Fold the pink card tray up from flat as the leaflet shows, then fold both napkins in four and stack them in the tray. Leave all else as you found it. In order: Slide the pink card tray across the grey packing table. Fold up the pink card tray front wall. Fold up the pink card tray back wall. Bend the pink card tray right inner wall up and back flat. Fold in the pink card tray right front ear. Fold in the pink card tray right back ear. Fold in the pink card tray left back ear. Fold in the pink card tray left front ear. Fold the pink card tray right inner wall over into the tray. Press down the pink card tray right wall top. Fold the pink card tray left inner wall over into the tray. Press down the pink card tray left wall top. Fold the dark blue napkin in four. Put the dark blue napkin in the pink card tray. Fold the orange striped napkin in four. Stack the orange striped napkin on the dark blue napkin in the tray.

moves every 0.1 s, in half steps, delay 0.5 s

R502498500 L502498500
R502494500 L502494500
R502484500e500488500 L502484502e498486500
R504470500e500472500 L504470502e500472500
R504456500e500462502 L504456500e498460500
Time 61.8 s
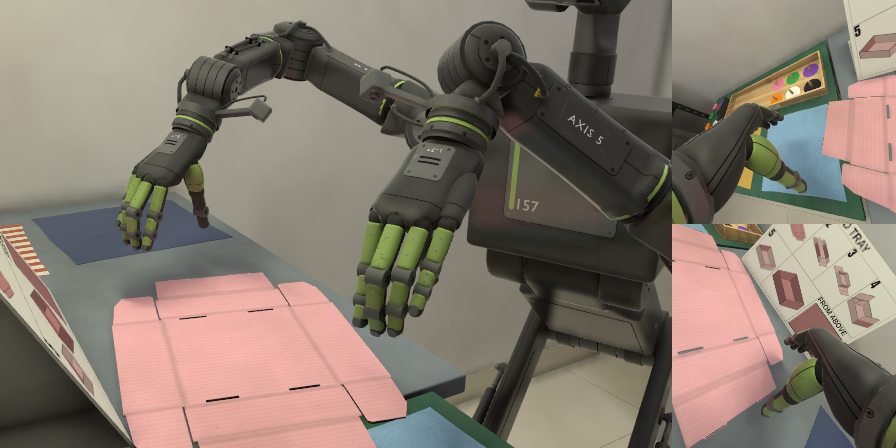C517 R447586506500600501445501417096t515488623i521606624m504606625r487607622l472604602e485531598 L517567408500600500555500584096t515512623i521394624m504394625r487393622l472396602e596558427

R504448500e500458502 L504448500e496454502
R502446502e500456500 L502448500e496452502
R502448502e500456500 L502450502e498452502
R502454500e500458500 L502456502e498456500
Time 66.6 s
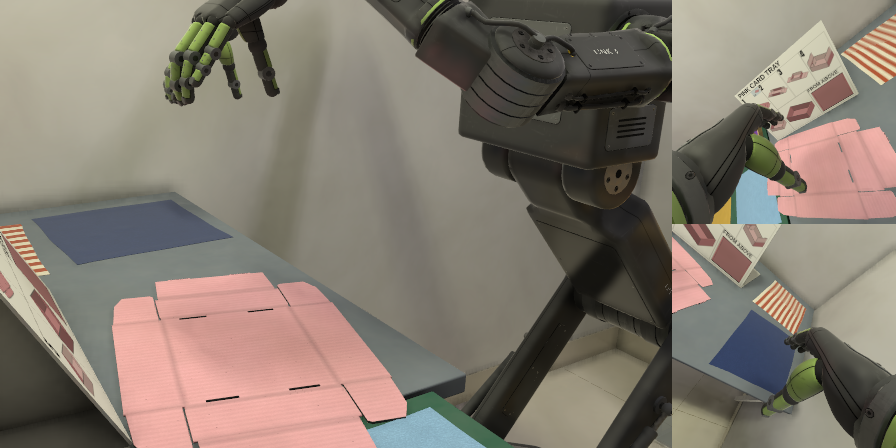C517 R446552593501600501416501446096t515488623i521606624m504606625r487607622l472604602e518496662 L470532475500600500584500554096t515512623i521394624m504394625r487393622l472396602e550523460

Rr501499485l500499478
Rr501500496l500500494
Rr500500499l501500498
Rl501500498
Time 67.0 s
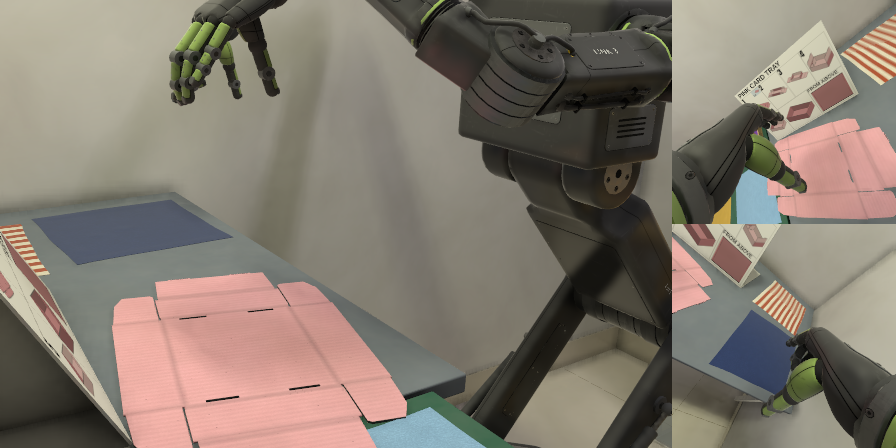C517 R446551593500600501416501446073t515488623i516605624m505547589r489544592l478548597e518496662 L470532475500600500584500554096t515512623i521394624m504394625r487393622l472396602e550523460

hold
Rl500500498
hold
Re498512504
Rl500500499e494530508
Re492542510
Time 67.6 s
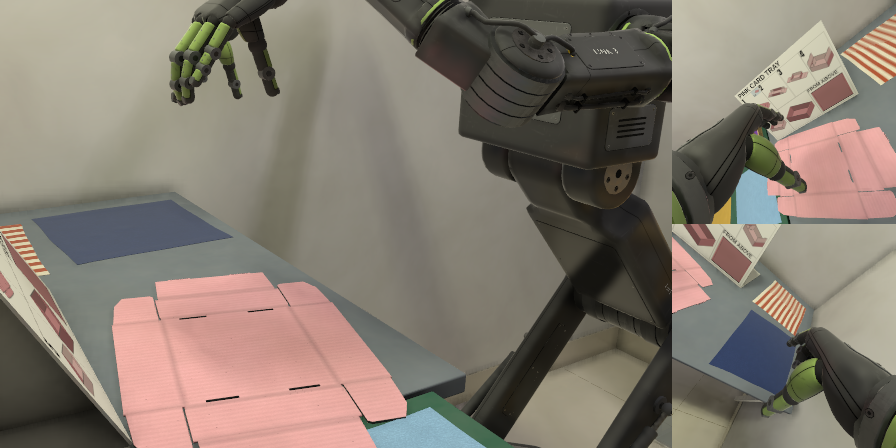C517 R446551593500600501416501446072t515488623i515605624m506544575r490540566l479539562e518496662 L470532475500600500584500554096t515512623i521394624m504394625r487393622l472396602e550523460

R506500496t500510501i500484501e492536506 L504500498500502500500t500490501i500510501m500511500r500511500l500508504
R512504490500498502500t500512501i500483498 L506508496500508500500t500489501i500512501m500512500r500512500l500509505e510504488
R519508479498498502500t500513501i500486495 L508516490500516500500t500487501i500513500m500512500r500512500e519506475
R525512469496498504500t500510496i501487483 L510524484500522500500t500488500i500511500m500512500r500512500l501507503e523514471
R529518463496496504500t500511490i501489486 L512530484500526500500t500495500i500502500m500502500r500507500l501506502e525524471
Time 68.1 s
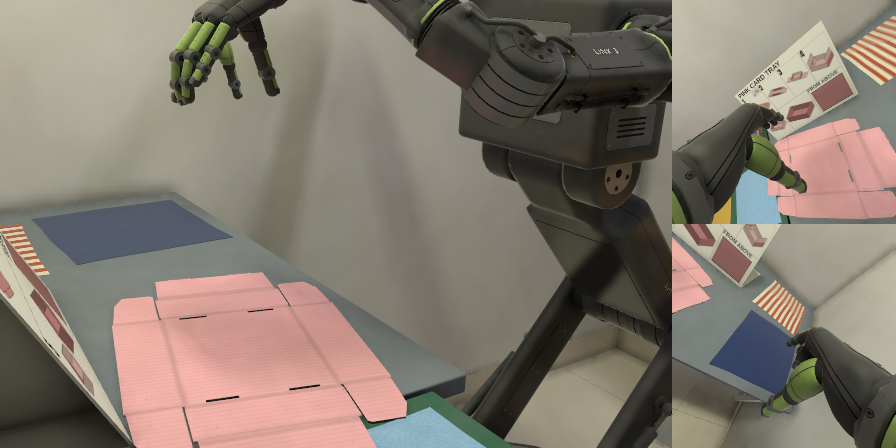C517 R446551593500600501416501446072t515488623i515605624m506544575r490540566l479539560e518499662 L470532475500600500584500554096t515512623i521394624m504394625r487393622l472396602e550523460

R531520461496496504500t501512483i500497492 L512532484500528500500t501480499i500510500m500506499r500506500l500507502
R529520463496496504500t501510486i500498497 L510532486500530500500t500497500i500502500m500501500
R529520463496496504500t499505500i501495497m500500499r500500499l500500499 L510530486502530502500t501481498i500512499m500508499
R531520463496496504500t499498502i500498499r501500500l501500500 L510530484502528502500t499506500i500499500m500502500l500501500
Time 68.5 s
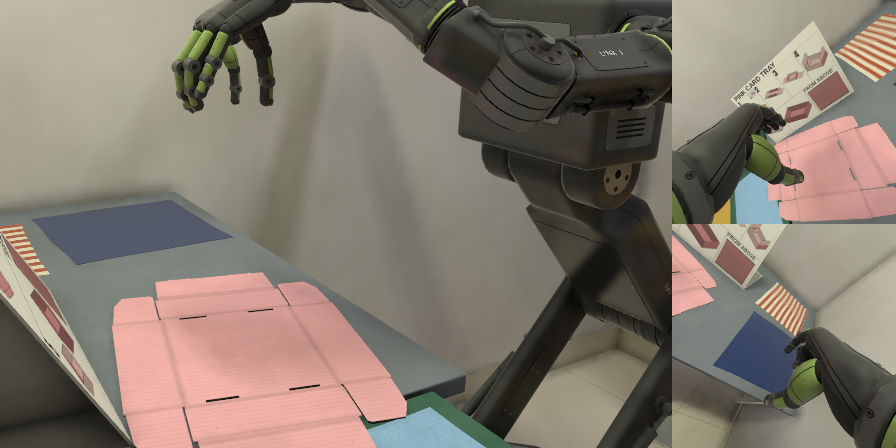C517 R449553590499600500416499446049t515501624i515586620m506544575r490540566l478539560e517503663 L471534473500600500588500547076t515499625i521409625m504407625r488407622l472404607e552524458

R531520463496496504500t500503498i501497499r500500499 L509532482500528500500
R531520463498496504500t501513493i502490497m500500497r500500498l500501498 L512532484500528500500
R529520463498496504500t500501497i500501500m500499500r499500500l500501500 L512532484500528500500t500504500
R531520463496496504500t500497499i499505502m500500501r500500501l500500501 L510530484500528500500
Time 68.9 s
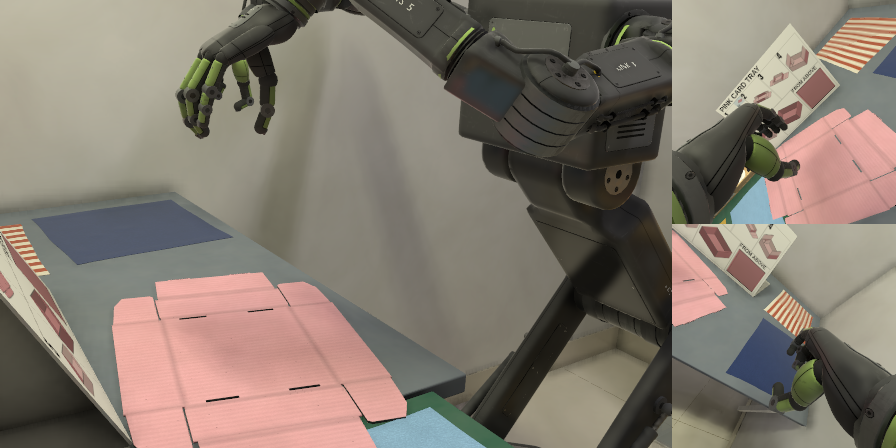C517 R455558582496600497418495443029t516516608i516577608m506544575r490540566l478539560e516505663 L472542470501600499596500527056t516486624i521417625m504413625r488414622l472412609e557530452

R531520465496496504500t500494500m500500502 L510530484500528500500
R529520465496496504500 L510530484502528502500
R529520463496496504500 L511532482502528502500
R531520461496496504500 L511532482500528500500
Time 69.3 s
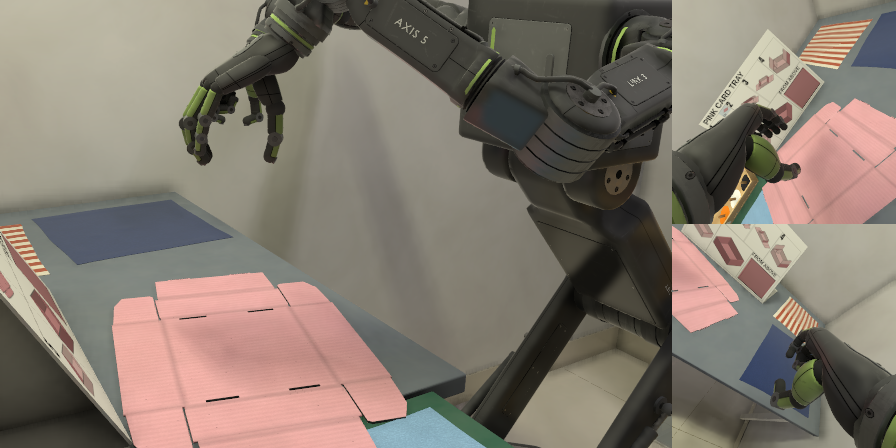C517 R461563574493600494420491441018t516523607i518569605m506544572r490540565l479539558e512513662 L474549467500600500600500506059t515490624i521416625m504415625r488415622l472413609e562535448

R531520463498494504500 L510530484500528500500
R529520465498494504500 L510532486500528500500
R529520463496496504500 L510532484500528500500
R531520463496496504500 L512530484500528500500
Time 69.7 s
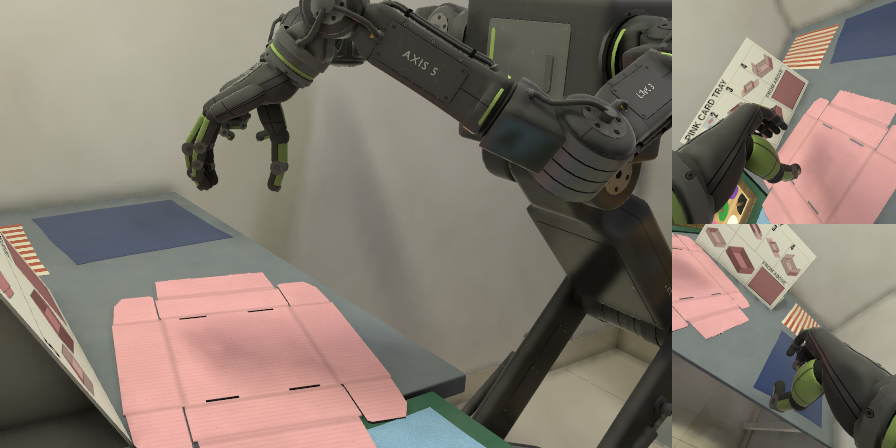C517 R466568566490599491422487439027t516518607i516576608m506544574r490540566l479539560e509532660 L476556463500600500599500484060t515491624i521416625m504415625r488415622l472413609e566540446

R531520463496496504500 L512530484500528500500
R531520463496496504500 L510532484500528502500
R531520463496496506500 L510532484500528502500
R531520463496496506500 L510530484500528500500
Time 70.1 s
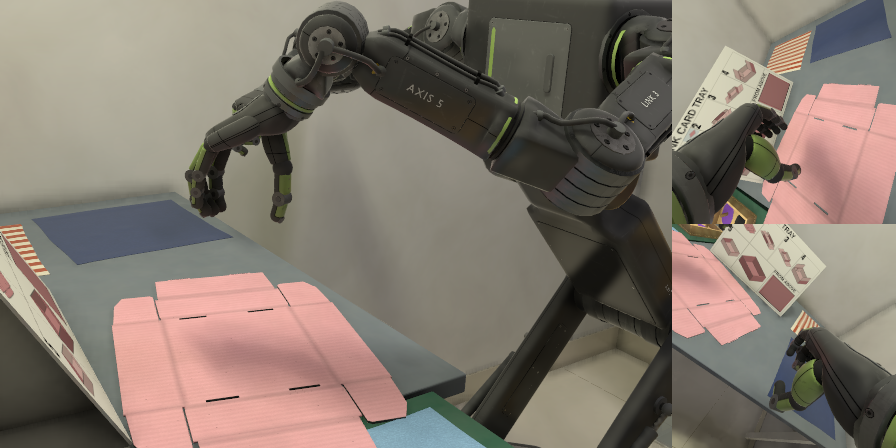C517 R472572558488599488425483436027t516517607i516576608m506544574r490540566l479539560e506545654 L477564460500600500593500463060t515491624i521416625m504415625r488415622l472413609e568543445

R529520463498496504500 L510530484500528500500
R529520463498496504500 L510532484500528500500
R529520463496496504500 L510532486500528500500
R531522463496496504500 L512530484500528500500
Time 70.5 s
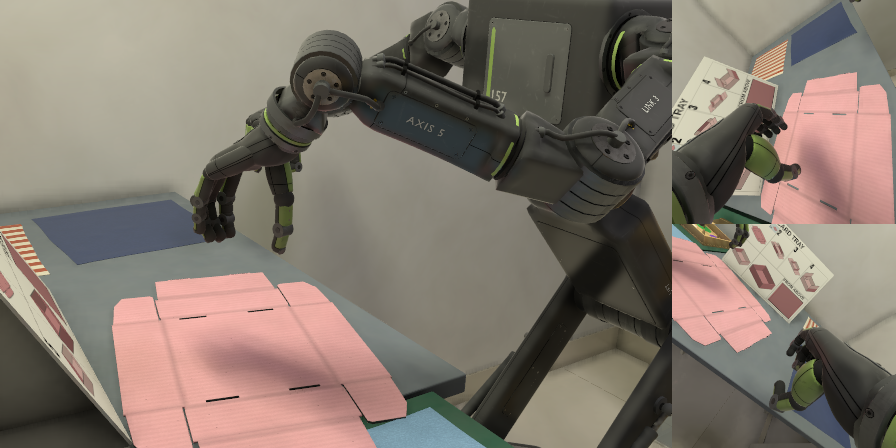C517 R478577549485598485427478435027t516517607i516576608m506544574r490540566l479539560e505556647 L479571456500600500583500445060t515491624i521416625m504415625r488415622l472413609e568546445

R531520465496496504500 L512530484498528500500
R531520465496496504500 L510534486498526500500
R529522463496496504500 L508540488500520500500
R529522463496496504500 L504548494500514500500
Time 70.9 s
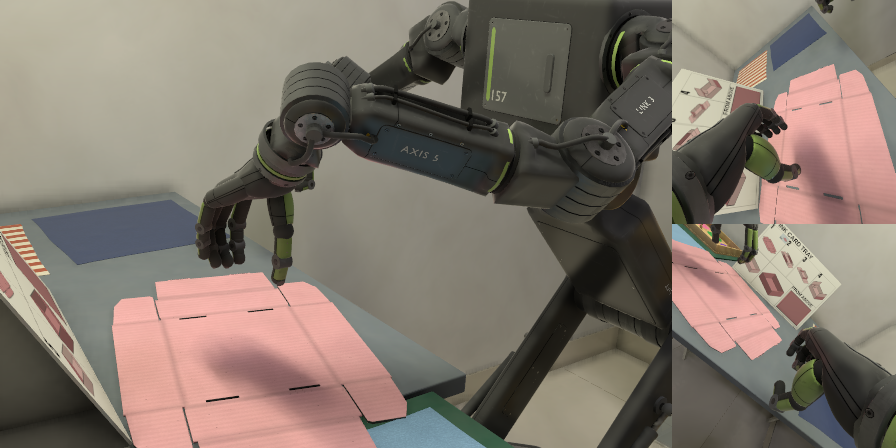C517 R484582541482597482430474433027t516517607i516576608m506544574r490540566l479539560e506566640 L481579453500600500570500428060t515491624i521416625m504415625r488415622l472413609e567546447

R529520463496494504500 L504558498
R527518467498496504500 L502558500
R521514475498498504500 L502546500
R516508484498498502500 L502526500
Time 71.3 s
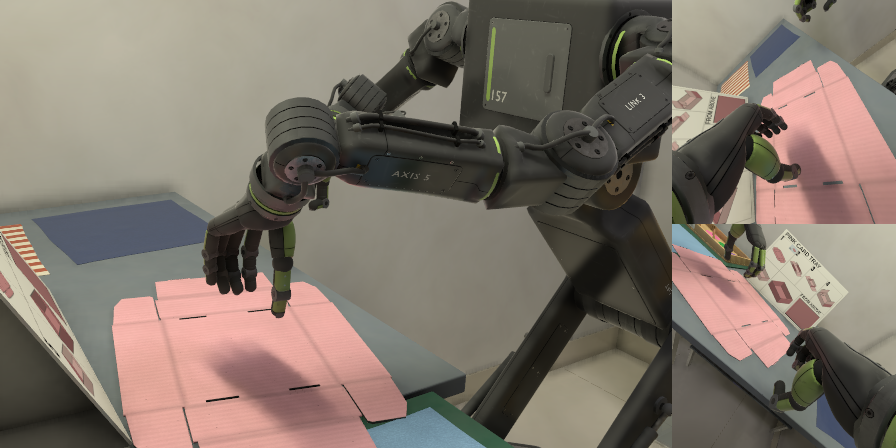C517 R490586533480595478433470432027t516517607i516576608m506544574r490540566l479539560e509574633 L482587449500600500554500416060t515491624i521416625m504415625r488415622l472413609e563545450

L502510500
L502500502
hold
hold
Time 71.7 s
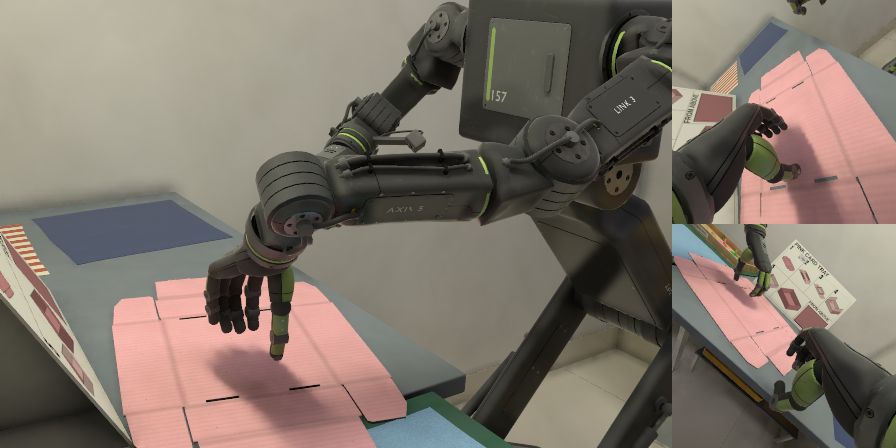C517 R496591526477594476436467431027t516517607i516576608m506544574r490540566l479539560e512581626 L483599449500600500550500413060t515491624i521416625m504415625r488415622l472413609e560547454

hold
hold
L504496502
L504494502
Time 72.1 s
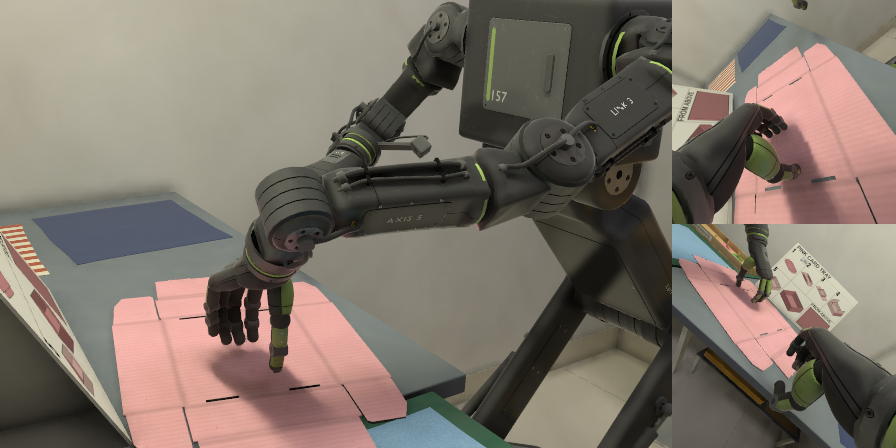C517 R497592524477594475437466430027t516517607i516576608m506544574r490540566l479539560e514583624 L483601449500600500550500414060t515491624i521416625m504415625r488415622l472413609e559548455

L504496500
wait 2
L502504504
L504512506
L504516506
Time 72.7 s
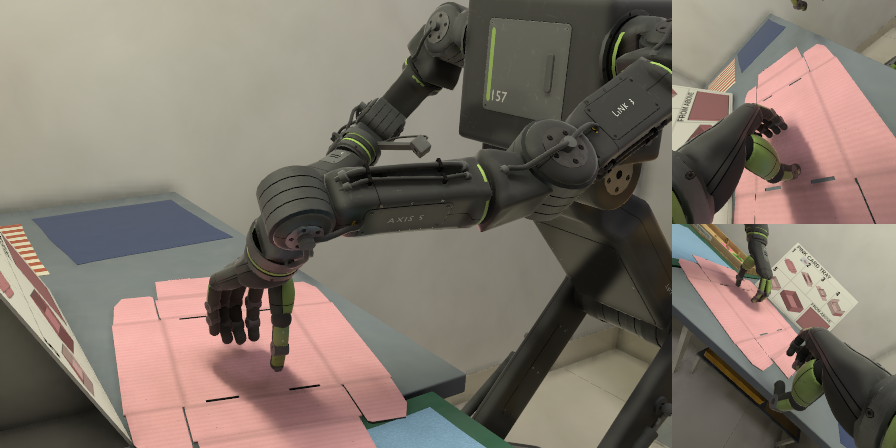C517 R497592524477594475437466430027t516517607i516576608m506544574r490540566l479539560e514583624 L483601449500600500550500414060t515491624i521416625m504415625r488415622l472413609e560548455

L504512504
L502510502
L502508500
L502504502
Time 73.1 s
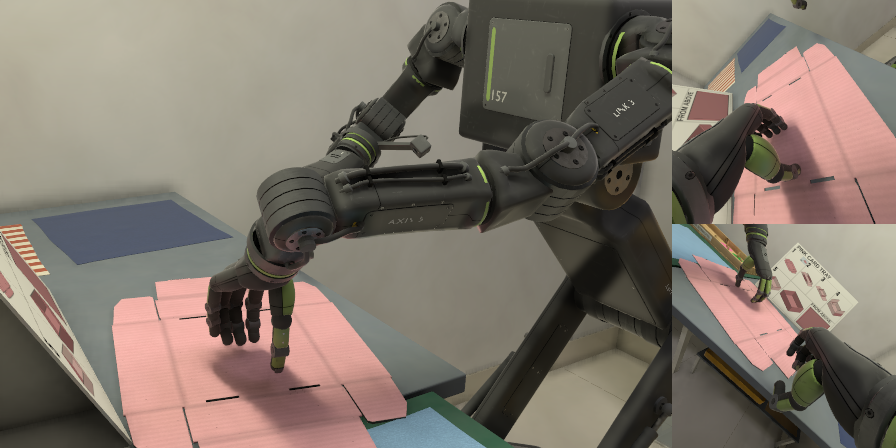C517 R497592524477594475437466430027t516517607i516576608m506544574r490540566l479539560e514583624 L483602449500600500550500414060t515491624i521416625m504415625r488415622l472413609e560548455

L502506502
Li500499500
hold
hold
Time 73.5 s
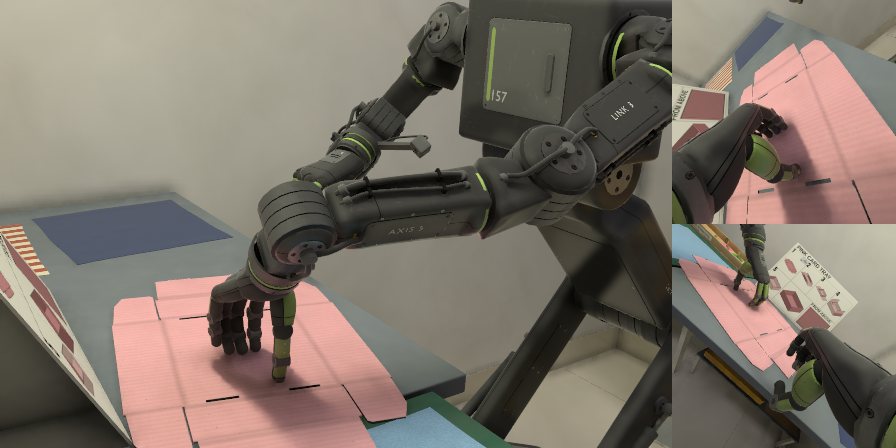C517 R497592524477594475437466430027t516517607i516576608m506544574r490540566l479539560e514583624 L483605449500600500550500414060t515491624i521416625m504415625r488415622l472413609e560550455

L504504500
L504502502i500498500
L504502508t500499500
L504502514500498500500
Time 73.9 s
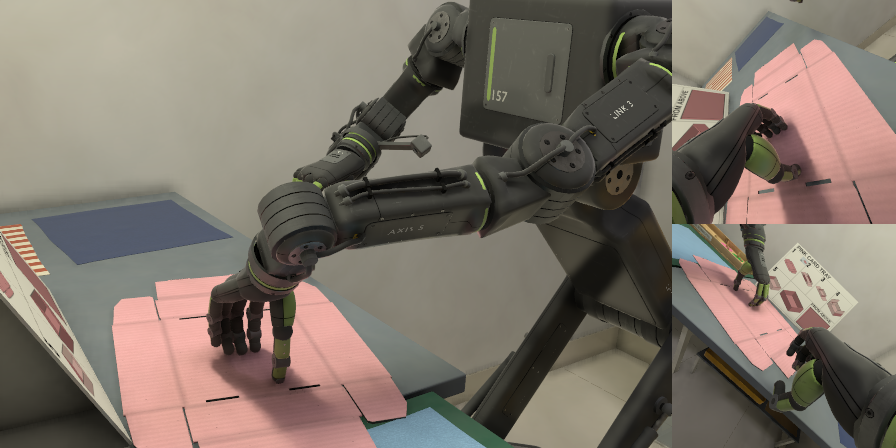C517 R497592524477594475437466431027t516517607i516576608m506544574r490540566l479539560e514583624 L483605450500600500550500414060t515491624i521416625m504415625r488415622l472413609e559549456

L507502522500496500500e524516487
L509502528500494500500
R502498502 L511502530500494500500
L511502530500494500500
L511502530500494500500
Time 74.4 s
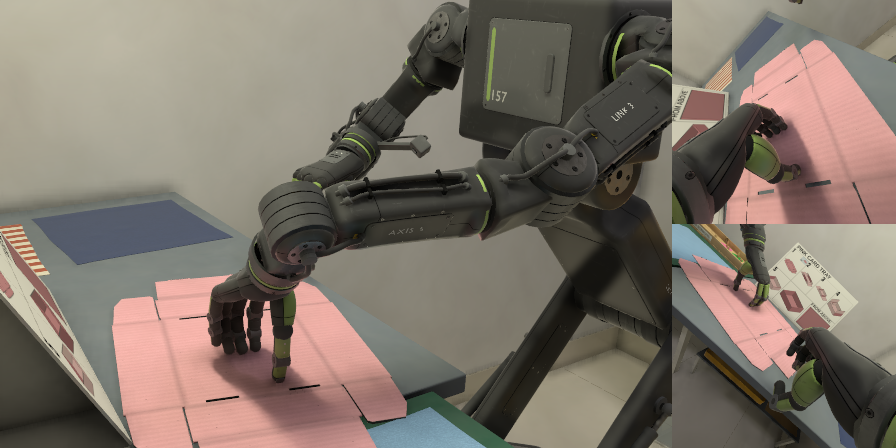C517 R497592524477594475437466430027t516517607i516576608m506544574r490540566l479539560e514583624 L483605450500600500550500414061t515491624i521416625m504415625r488415622l472413609e560550455

L509502532502494500500t501499500
L509502532502494500500
L509502530500494500500
L509502530500494500500i500501500
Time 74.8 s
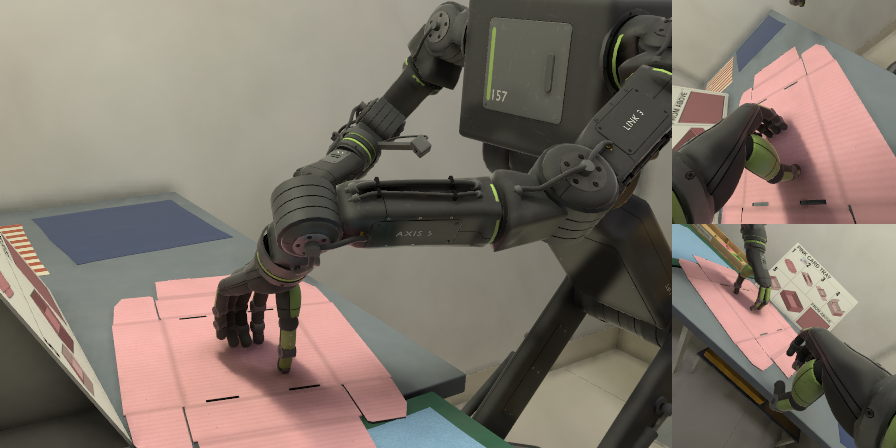C517 R497592524477594475437466430027t516517607i516576608m506544574r490540566l479539560e514583624 L484605456500600500554500416060t515491624i521416625m504415625r488415622l472413609e565554452

L509502532500494500500
L509502530500492500500t502498500
L511502530502492500500
L511500530502494500500
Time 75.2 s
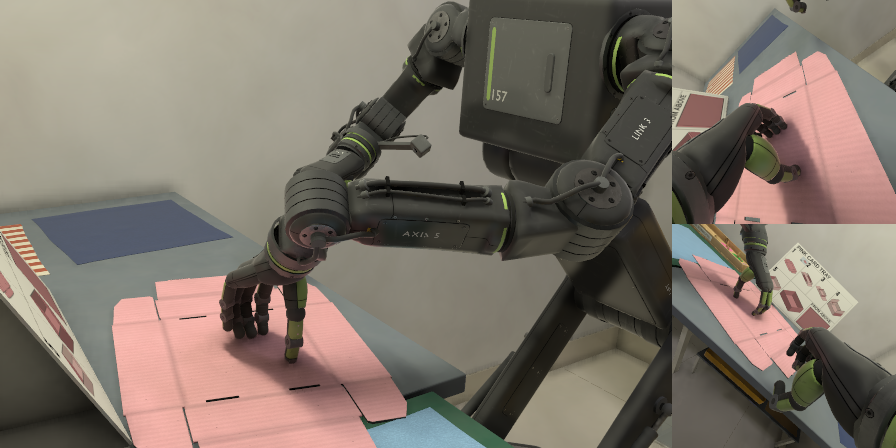C517 R497592524477594475437466430027t516517607i516576608m506544574r490540566l479539560e514583624 L486605462500600500558500418062t514492624i521415625m504415625r488415622l472413609e570558451

L509500532502494500500i500499500
L509500532500494500500
L509500530500494500500
L507500530500494500500
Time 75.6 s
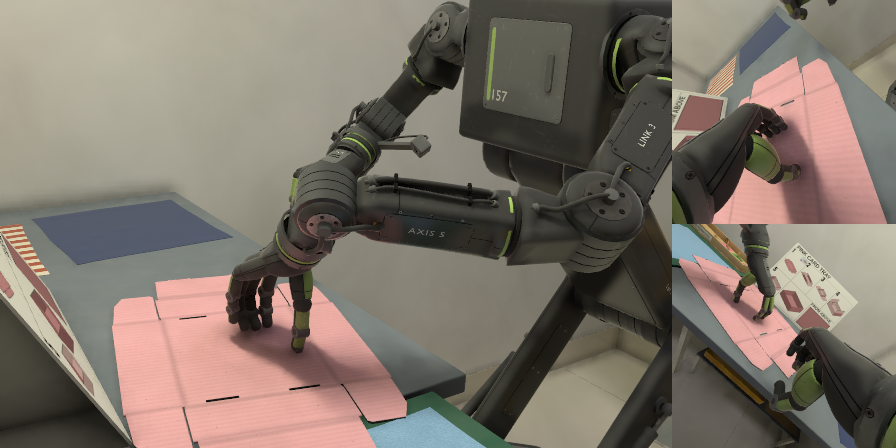C517 R497592524477594475437466430027t516517607i516576608m506544574r490540566l479539560e514583624 L487605468499600500562500422060t515491624i521416625m504415625r488415622l472413609e573561451

L507500528500494500500
L509500530502494500500
L509500528502494500500
L507500524500496500500
